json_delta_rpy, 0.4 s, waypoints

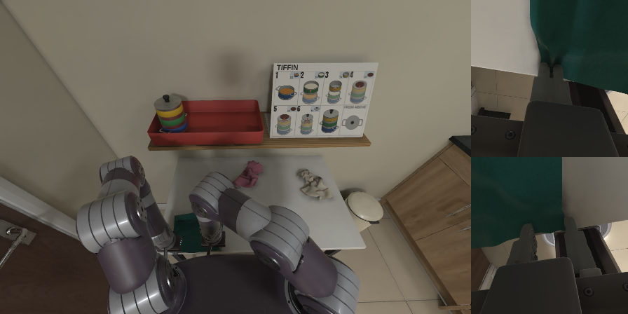R 249 89 31, 0 1 -100, 1 -100 -1, 34. L 236 271 13, -1 -1 -100, 2 -100 1, 2. Base. Head 0 48. Camera 20 1 884, 67 0 -74, 0 -100 0

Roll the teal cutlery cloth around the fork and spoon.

{"right": {"position": {"x": -4.9, "y": 6.0, "z": -13.2}, "rotation": {"roll": 0.0, "pitch": -0.2, "yaw": 0.1}, "grip": 0.33}, "left": {"position": {"x": -0.3, "y": 0.9, "z": -1.8}, "rotation": {"roll": 0.1, "pitch": -0.1, "yaw": 0.0}, "grip": 0.00}, "base": {"forward": 0.0, "left": -0.5, "turn_left": 0.0}}
